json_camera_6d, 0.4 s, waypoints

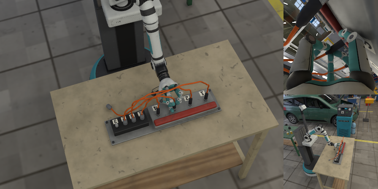R 172 54 2002, 32 87 -37, 95 -32 8, 14, tips 0 -16 133, 47 -17 152, 8 13 132, -8 11 132, -40 -13 148. Base. Camera 2618, -4 -54 -84
{"arm": {"position": [0.172, 0.054, 2.002], "rotation": [0.048, 0.374, 0.926, 0.945, -0.316, 0.079], "gripper": 0.014, "thumb": [0.000, -0.016, 0.133], "index": [0.047, -0.017, 0.152], "middle": [0.008, 0.013, 0.132], "ring": [-0.008, 0.011, 0.132], "little": [-0.040, -0.013, 0.148]}, "base": [0.000, 0.000, 0.000]}

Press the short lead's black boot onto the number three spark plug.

{"arm": {"position": [0.173, 0.054, 2.007], "rotation": [0.048, 0.369, 0.928, 0.945, -0.317, 0.078], "gripper": 0.000, "thumb": [0.000, -0.006, 0.126], "index": [0.050, -0.016, 0.152], "middle": [0.006, 0.006, 0.128], "ring": [-0.006, 0.007, 0.129], "little": [-0.039, -0.012, 0.148]}, "base": [0.000, 0.000, 0.000]}
